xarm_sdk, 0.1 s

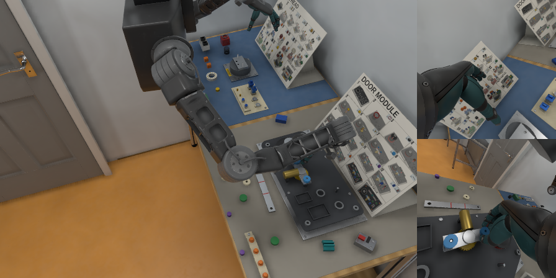R 428 -349 90, -1 -1 -100, -84 54 0, 20, tips 15 30 125, 24 65 125, 6 66 126, -10 40 66. L 418 251 254, 0 0 -100, -98 20 -1, 96, tips 15 12 123, 21 -106 124, 4 -106 125, -13 -107 122. Base. Camera 109 -1035 1097, 1 64 -77, 99 -10 -8
right.set_servo_cartesian([428.5, -349.0, 89.7, 179.9, -0.5, -122.7])
right.set_gripper_position(179)
right.move_thumb(14.8, 30.1, 124.7)
right.move_index(23.6, 65.1, 125.3)
right.move_middle(5.9, 65.6, 125.7)
right.move_ring(-9.8, 40.4, 65.5)
left.set_servo_cartesian([417.9, 251.3, 254.4, -179.7, -0.2, -101.4])
left.set_gripper_position(850)
left.move_thumb(15.0, 12.1, 123.1)
left.move_index(21.0, -105.7, 124.2)
left.move_middle(4.0, -106.3, 125.3)
left.move_ring(-12.5, -106.8, 121.6)
base.move(0.0, 0.0, 0.0)

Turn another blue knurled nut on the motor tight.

right.set_servo_cartesian([428.5, -348.0, 87.7, 179.4, -0.6, -112.7])
right.set_gripper_position(30)
right.move_thumb(14.8, 35.1, 124.7)
right.move_index(23.6, 66.1, 125.3)
right.move_middle(5.9, 64.6, 125.7)
right.move_ring(-9.7, 40.1, 64.8)
left.set_servo_cartesian([417.3, 251.7, 254.1, -179.7, -0.3, -101.4])
base.move(-0.1, 0.0, 0.0)
